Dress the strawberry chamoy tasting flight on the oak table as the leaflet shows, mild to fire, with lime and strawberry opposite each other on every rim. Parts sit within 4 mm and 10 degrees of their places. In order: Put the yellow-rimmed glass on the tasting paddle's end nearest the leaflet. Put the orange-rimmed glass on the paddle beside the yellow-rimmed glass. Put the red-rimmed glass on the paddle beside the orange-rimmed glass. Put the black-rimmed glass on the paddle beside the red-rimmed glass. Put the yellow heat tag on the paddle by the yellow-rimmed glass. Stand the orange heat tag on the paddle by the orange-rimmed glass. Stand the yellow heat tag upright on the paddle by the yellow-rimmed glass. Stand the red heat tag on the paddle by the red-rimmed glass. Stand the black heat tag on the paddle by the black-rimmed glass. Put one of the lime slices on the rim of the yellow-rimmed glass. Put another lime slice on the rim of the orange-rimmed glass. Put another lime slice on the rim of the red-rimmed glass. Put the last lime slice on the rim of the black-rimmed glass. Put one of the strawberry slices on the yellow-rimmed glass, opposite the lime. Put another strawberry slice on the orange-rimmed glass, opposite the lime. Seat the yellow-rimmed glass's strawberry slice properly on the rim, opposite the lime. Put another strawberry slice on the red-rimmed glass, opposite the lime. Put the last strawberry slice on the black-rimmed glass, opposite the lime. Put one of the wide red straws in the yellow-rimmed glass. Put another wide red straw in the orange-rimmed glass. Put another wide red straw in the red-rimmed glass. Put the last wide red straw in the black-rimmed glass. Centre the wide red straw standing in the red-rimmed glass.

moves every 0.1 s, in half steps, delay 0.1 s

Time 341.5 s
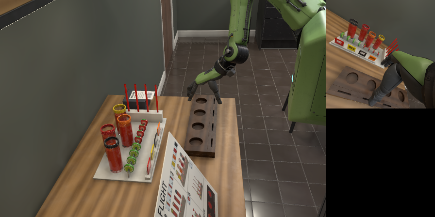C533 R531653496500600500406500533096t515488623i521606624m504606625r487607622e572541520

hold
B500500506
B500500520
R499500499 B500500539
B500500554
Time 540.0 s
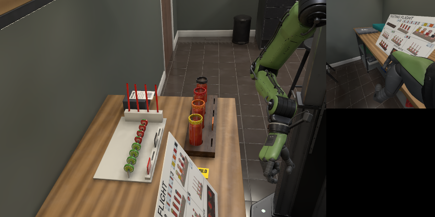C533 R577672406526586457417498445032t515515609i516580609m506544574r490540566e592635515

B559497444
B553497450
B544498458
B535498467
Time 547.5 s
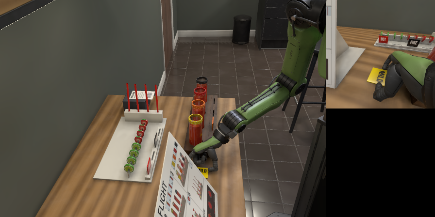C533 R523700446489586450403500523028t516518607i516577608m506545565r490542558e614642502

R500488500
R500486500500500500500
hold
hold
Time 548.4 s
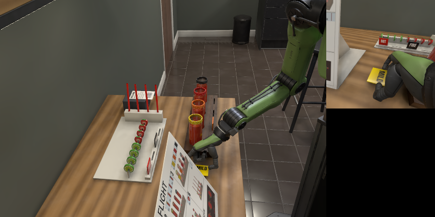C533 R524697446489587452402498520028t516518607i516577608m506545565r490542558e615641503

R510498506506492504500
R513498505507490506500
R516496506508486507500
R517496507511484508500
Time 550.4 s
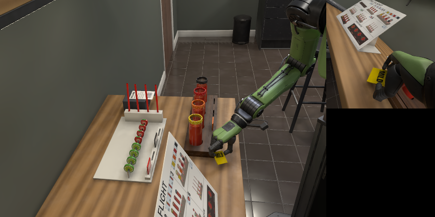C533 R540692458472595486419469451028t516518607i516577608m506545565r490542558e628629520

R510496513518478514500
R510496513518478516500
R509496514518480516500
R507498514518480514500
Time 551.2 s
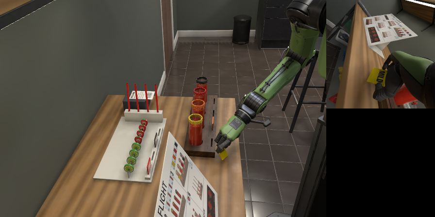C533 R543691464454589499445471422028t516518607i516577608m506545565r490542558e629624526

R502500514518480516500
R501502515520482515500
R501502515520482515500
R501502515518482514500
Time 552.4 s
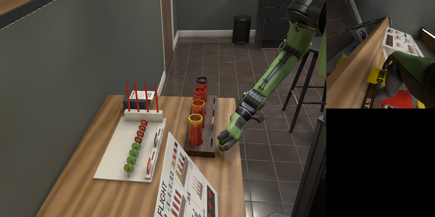C533 R543691473430571508481492402028t516518607i516577608m506545565r490542558e627619533

R500500504506494504500
R500500504506494504500
R499502503
hold
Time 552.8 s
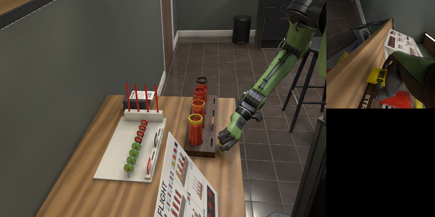C533 R542691474427568508485496401028t516518607i516577608m506545565r490542558e627618533

R500500500
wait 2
R497500499
R494500501501500502500
R492500502
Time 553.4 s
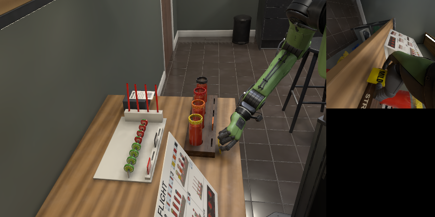C533 R542691474427568508485496401028t516518607i516577608m506545565r490542558e626618533

R492500502
R492500502
R492502502
R494504501
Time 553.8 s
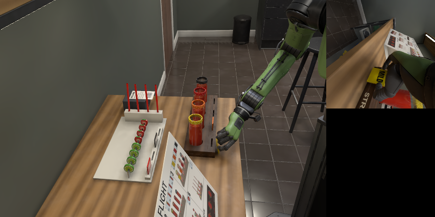C533 R540691474427568508486497401028t516518607i516577608m506545565r490542558e625618533

R496504500
R496504500
R497502499501500502500
R497502499
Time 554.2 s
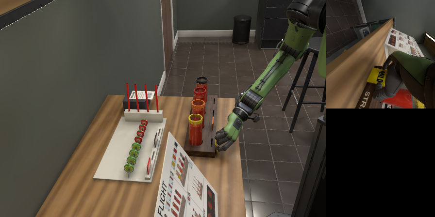C533 R539692475427567509485497401028t516518607i516577608m506545565r490542558e624619533

R500502500
R500502500
hold
hold
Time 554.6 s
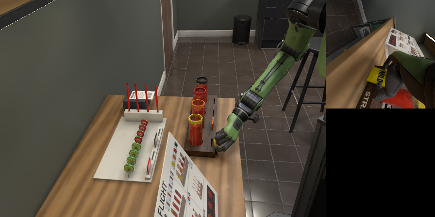C533 R539692475426567509485497401028t516518607i516577608m506545565r490542558e625620532

hold
Rt500502500i500497500
Rt500500499i500499500
Rt500498500i500502500
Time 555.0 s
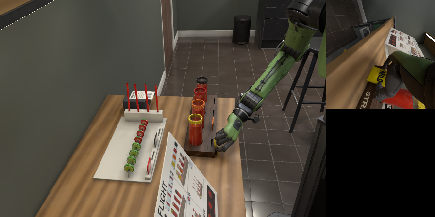C533 R539693475426567509485497401028t516518607i516577608m506545565r490542558e625620532

Rt499497501i499503502
Rt499496503i499503503
Ri499502502m500499504r500499504
Rm500500506r500499505
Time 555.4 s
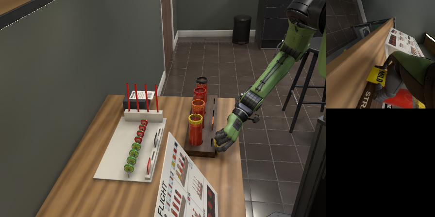C533 R539693475426567509485497401033t515514608i515580610m506545565r490542558e625620532

Rm500500506r500499506
Rm500499505r500499504
Rm500499503
hold
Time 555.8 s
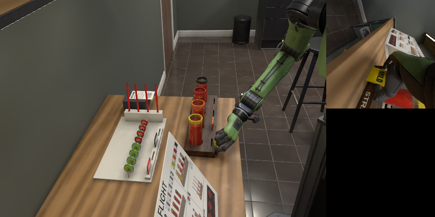C533 R539692475426567509485497401033t515514609i515580610m506544572r490540564e625620532

hold
R506494499498500496500
R513486498497500495500
R519478498498498492500
R523472498500496491500m500500501r500500501
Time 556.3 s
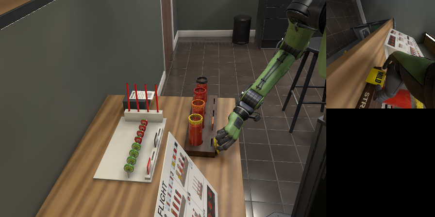C533 R541691475428569508485496401033t515514609i515580610m506543573r490540565e625618534

R523460498503494488500
R519452498507492486500m500500501
R514450498508492485500
R514454498510496484500
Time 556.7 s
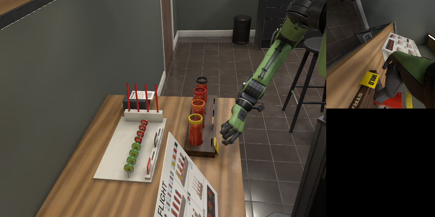C533 R546683474434575507490500401033t515514609i515580610m506543574r490540566e621610541

R512462497512498488500
R509470496509500491500
R505484497
R504494498
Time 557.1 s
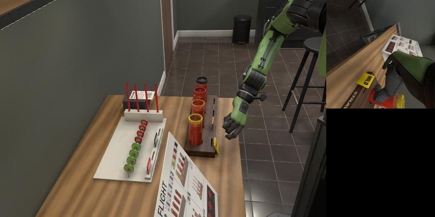C533 R548675474440579511491508401033t515514609i515580610m506543574r490540566e613603548

hold
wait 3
Ri500501501m500500501
R500500500502500499500t501496507i501506509m499501512
Rt502488513i502516514m499511532
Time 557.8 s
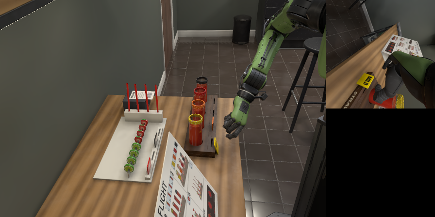C533 R548675474440579512491508401033t515514609i515581611m506543574r490540566e612602548

Rt501480513i506521512m499540547
R499500498500500500500t498480507m501559538
Rt501486501i506507500m501544519
Rt499494499i504502499m501526502
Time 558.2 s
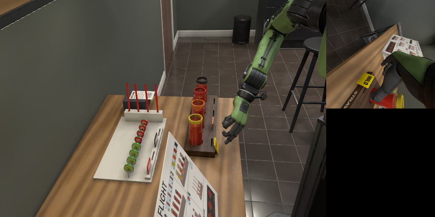C533 R548675474440579512491508401081t516494624i520603625m505578623r490540566e612602548

R500500500m501511499
hold
Rt499506501i501500500m500497500
Rt500516502i500492500m500488500
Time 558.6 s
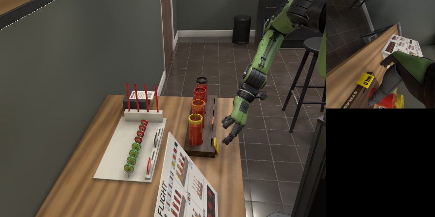C533 R548675474440579512491508401096t515488623i524601626m507605625r490540566e612602548

Rt500516501i500491499m500488500
Rt500513500i500493499m500488500
Rt500511500i500492499m500488500
Rt500514500i500488500m500488500
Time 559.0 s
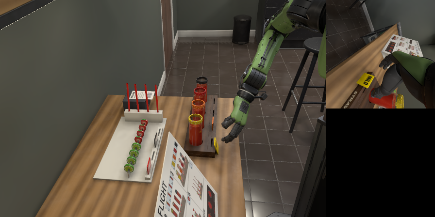C533 R548675474440579512491508401072t515505625i524592625m506592625r490540566e612602548

Rt500514500i500488500m500488500
Rt500511500i500488500m500488500
Rt500509500i500488500m500488500
Rt500509500i500488500m500488500
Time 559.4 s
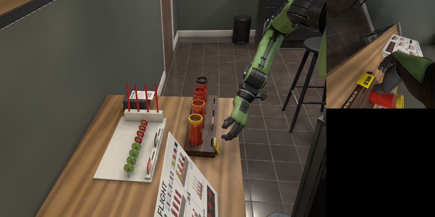C533 R548675474440579512491508401040t515521625i524577625m506575625r490540566e612602548

Rt500500499i500499500m500499500
Rt500506499i500497500m500496499r500500499
Rt499500500i500498500m500499500r500500501
Rt500505499i500495499m500495499r499500500
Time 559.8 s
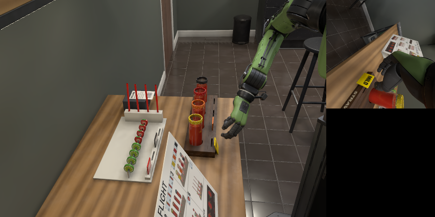C533 R548675474440579512491508401029t515525624i524571626m506569625r490540565e612602548

Rt501509498i499494499m500494499r500500498
Rt500499500i500499500m499500500r500500501
Rt500502500i500498500m500499500r501500500
Rt499496501i500501500r500500501
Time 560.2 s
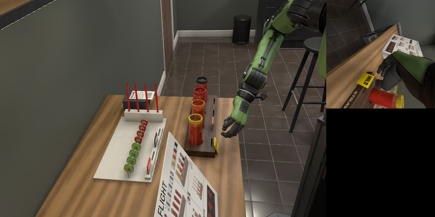C533 R548675474440579512491508401016t516533623i523564625m506563624r490540565e612602548

Rt500504499i500498499m500497499r500500499
Rt500499500i500501500m500501500r500500501
Rt500498501i500500501m500502501
Rm500502501r500500501
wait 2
